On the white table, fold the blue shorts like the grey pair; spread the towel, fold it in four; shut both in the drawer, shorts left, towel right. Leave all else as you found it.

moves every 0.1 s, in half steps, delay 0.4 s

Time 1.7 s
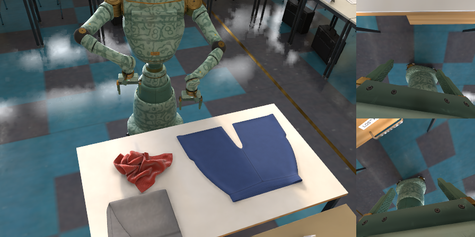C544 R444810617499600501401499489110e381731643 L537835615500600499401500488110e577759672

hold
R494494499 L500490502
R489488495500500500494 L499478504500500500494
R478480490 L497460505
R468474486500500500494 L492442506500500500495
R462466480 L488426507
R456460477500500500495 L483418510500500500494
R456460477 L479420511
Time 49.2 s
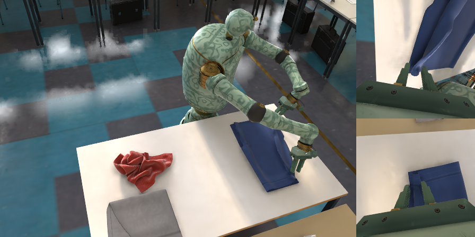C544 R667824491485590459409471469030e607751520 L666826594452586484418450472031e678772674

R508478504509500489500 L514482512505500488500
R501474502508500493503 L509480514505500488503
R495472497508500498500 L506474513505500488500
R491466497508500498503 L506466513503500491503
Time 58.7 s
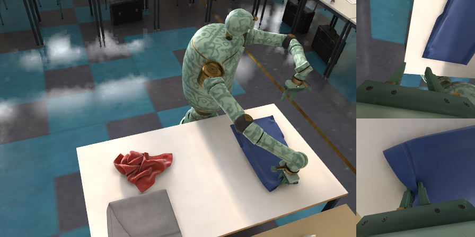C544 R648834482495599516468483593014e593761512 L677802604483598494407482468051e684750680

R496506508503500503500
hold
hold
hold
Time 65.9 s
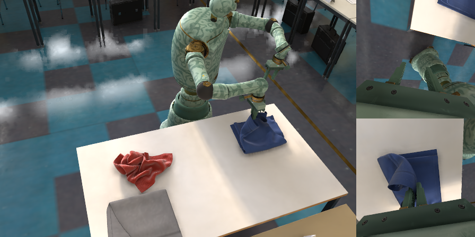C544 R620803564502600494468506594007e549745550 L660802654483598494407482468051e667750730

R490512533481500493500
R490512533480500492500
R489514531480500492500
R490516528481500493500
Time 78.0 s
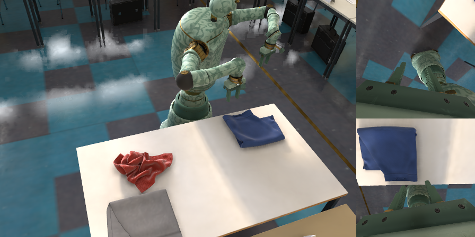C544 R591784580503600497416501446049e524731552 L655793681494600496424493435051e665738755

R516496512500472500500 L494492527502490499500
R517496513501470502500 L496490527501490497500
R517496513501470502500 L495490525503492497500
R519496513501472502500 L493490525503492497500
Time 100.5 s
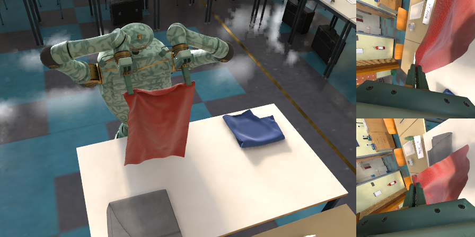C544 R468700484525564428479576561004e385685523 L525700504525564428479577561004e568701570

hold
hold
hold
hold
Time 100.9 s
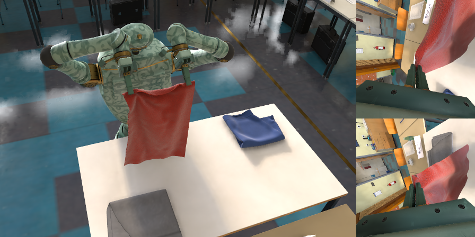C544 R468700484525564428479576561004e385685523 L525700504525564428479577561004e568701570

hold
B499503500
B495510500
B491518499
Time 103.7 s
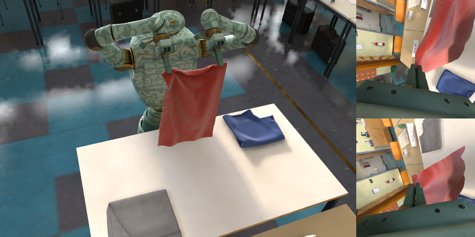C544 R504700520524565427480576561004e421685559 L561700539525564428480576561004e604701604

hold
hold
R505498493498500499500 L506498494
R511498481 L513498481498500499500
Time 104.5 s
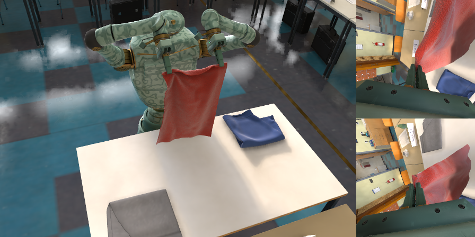C544 R504700519524564427480577561004e422685559 L562700538525565428480576561004e604701604

R534498440493500495500 L539498442491500497500
R534500440493498495500 L539498442492500497500e497546467
R532500439491498497500 L537498443492500497500
R529498440491500497500 L535500442491500497500
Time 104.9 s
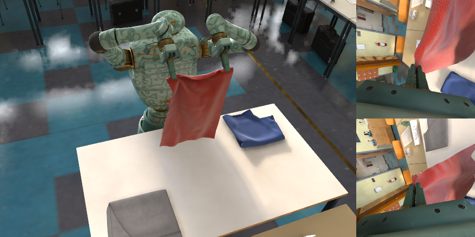C544 R510700509524562425480579558004e426687556 L568700529526562426481579559004e605707600

R531500441492500497500 L534500444491500497500
R531500441492500497500 L534498444491500497500
R529500442492500497500 L532498445491500497500
R526500443491498497500 L530500445491500497500
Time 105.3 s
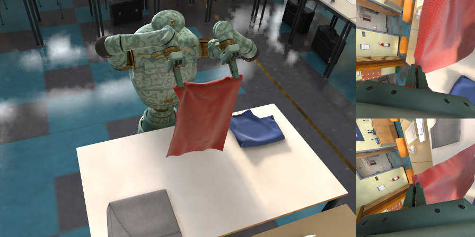C544 R517701496526558423481582555004e434689552 L576700516526558423481581555004e604715593

R526500443491498497500 L528500444491500497500
R526500443493500495500 L528500444491500497500
R525500445493500495500 L527498446491500497500
R523500445491500497500 L527498448491500497500
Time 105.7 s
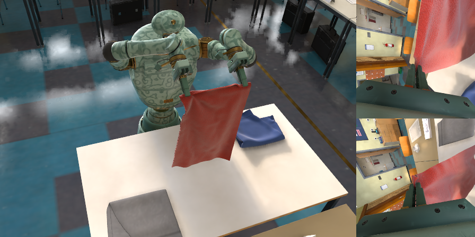C544 R523701483527554420482584551004e442693548 L584701504528554421483584551004e602721589

R522500444491500497500 L523500447491500497500
R522504444489500496500 L523502447489500496500
R521508446485500495500 L523508447484500497500
R521514446483500494500 L520512448480500495500
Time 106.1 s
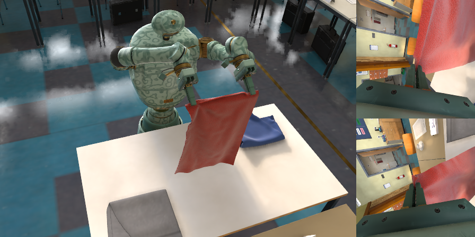C544 R528702471528550418484587547004e450698545 L590702492528550418484587547004e598723585

R519520445481500493500 L520520448481500493500
R518528447481500493500 L518526447481500493500
R518534447482500492500 L516532446481500493500
R516536448484500492500 L517534451481500493500
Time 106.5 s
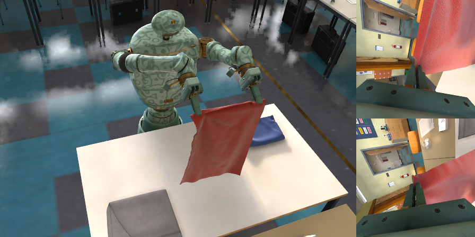C544 R533703459529543414486590540004e459703544 L595704480529543415486590541004e594724582

R514534454483500494500 L515534457483500494500
R512530460485500495500 L511530462485500495500
R508524471489500496500 L506522470487500495500
R503516480491500497500 L504516482491500497500
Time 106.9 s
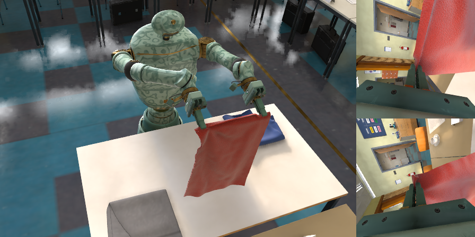C544 R537710448531531410490595529004e465711541 L599710469531531410490595530004e592729580

R501508492 L503506492
hold
hold
hold
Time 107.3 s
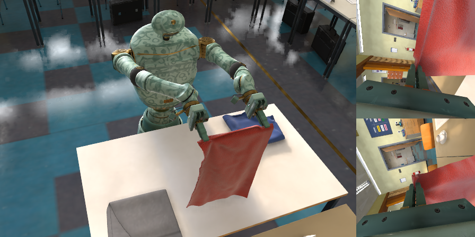C544 R540716440532522408492597521004e471720540 L601717461532522408493598521004e590734578

hold
hold
R500496500 L499496502
hold
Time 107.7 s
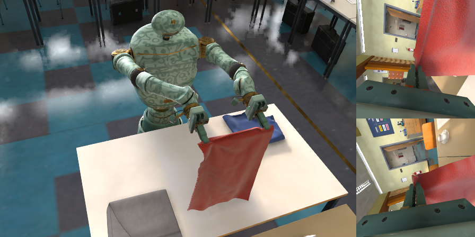C544 R540717439532521408493598519004e471721540 L601717460532521408494598520004e590735577

R499496502 L501496503
hold
hold
hold
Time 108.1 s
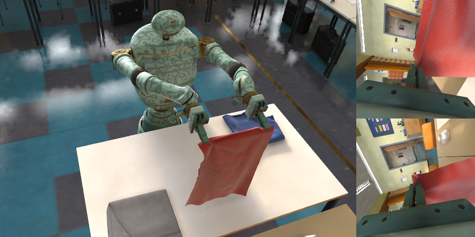C544 R540717439532521408493598519004e472721540 L601717460532521408494598520004e590735577

L499498502
hold
hold
hold
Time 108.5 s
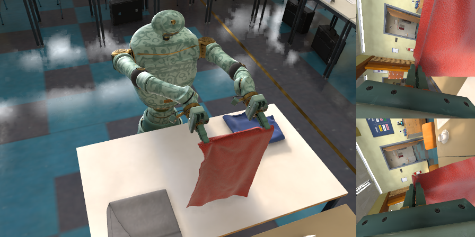C544 R540717439532521408493598519004e472721540 L601717460532521408494598520004e590734577

hold
hold
hold
hold
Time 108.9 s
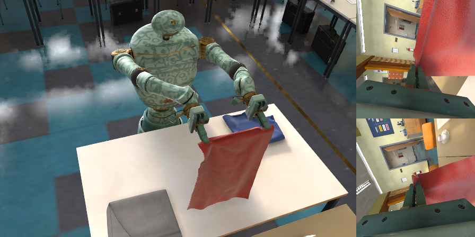C544 R540717439532521408493598519004e472721540 L601717460532521408494598520004e590734577

hold
hold
hold
hold
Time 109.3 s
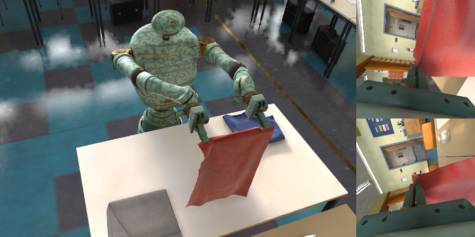C544 R540717439532521408493598519004e472721540 L601717460532521408494598520004e590734577

hold
hold
hold
hold
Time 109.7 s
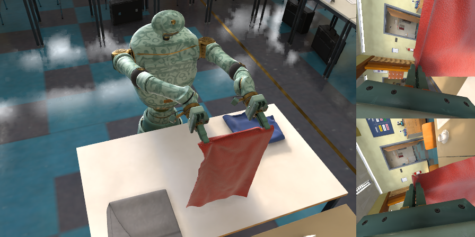C544 R540717439532521408493598519004e472721540 L601717460532521408494598520004e590734577

hold
hold
hold
hold
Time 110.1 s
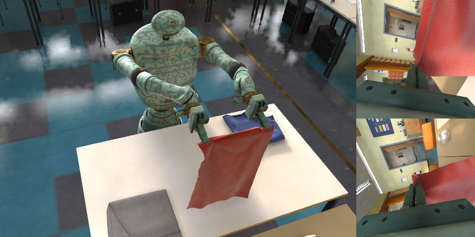C544 R540717439532521408493598519004e472721540 L601717460532521408494598520004e590734577

hold
hold
hold
R498506506502502501500 L497506508499500502500
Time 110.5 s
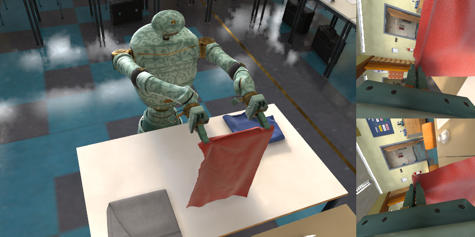C544 R540717439532521408493598519004e472721540 L601717460532521408494598520004e590734577

R496516511 L494516513501500503500
R495526520506500502500 L492528518506500502500
R493536525508500501500 L490538524508500503500
R491546531510500501500 L486548529509500503500
R489552537511500504500 L486554533511500504500e532528517
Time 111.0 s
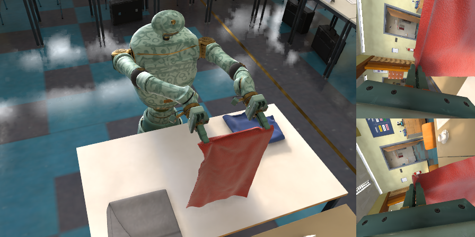C544 R540718440532521408493598520004e472721540 L601718461532521408493598520004e590735578

R489554538513500505500 L485556537513500505500
R488554540513500505500 L484556539513502505500
R488552540511500504500 L484556539513502505500
R486554540511500504500 L484556539513500505500
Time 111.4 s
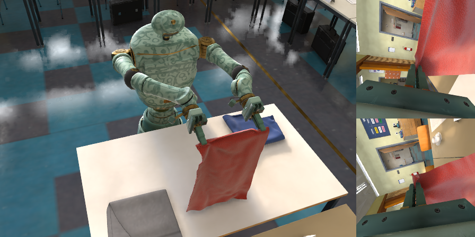C544 R538725444531526409492596525004e464720537 L599725465532526409491597525004e595741580

R486554540513500505500 L484556539513500505500
R486554542513500505500 L486556542513500505500
R486552542513500505500 L485554543513500505500
R486552542513500505500 L485552543513500505500
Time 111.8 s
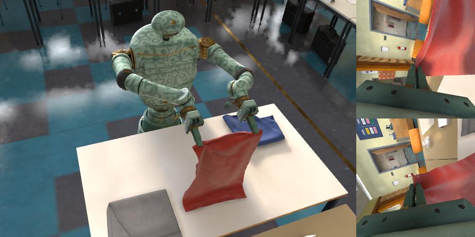C544 R536737452530534411489594533004e455720535 L596737473530535411489594533004e602747584

R484552541513500505500 L486554542513500505500
R485552543513500505500 L485554543513500505500
R485550543511500504500 L485552543513500505500
R484550545511500504500 L484550545511500504500
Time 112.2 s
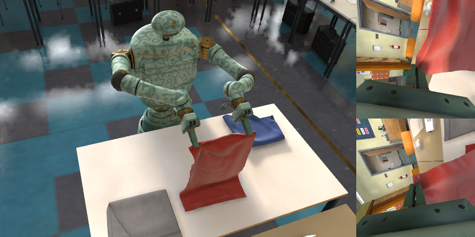C544 R533749461529543414486590541004e450721533 L593748481529543414486590540004e606754588

R484548545511500504500 L484550545511500504500
R484546545511500504500 L484550545511500504500
R484546545509500503500 L482550547511500504500
R484546545509500503500 L484548547511500504500
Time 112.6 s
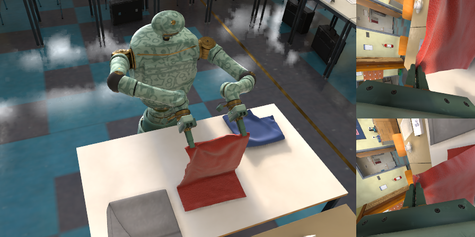C544 R530760469528551418484586548004e446722533 L590759490528550418483586547004e610759593

R484546547509500503500 L484546547509500503500
R484546547509500503500 L484546547509500503500
R483546549509500503500 L481546548511500504500
R481546548511500504500 L483546549511500504500
